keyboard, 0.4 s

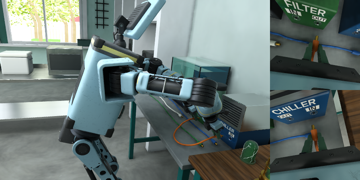R 491 542 911, 48 86 13, 26 0 -96, 17. L 434 545 1126, 48 87 14, 26 1 -97, 17. Base. Camera 1415, 2 31 95, 100 -6 0

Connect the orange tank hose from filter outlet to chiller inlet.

R> d10 f9 w3 x17 L> d10 f8 w3 x17
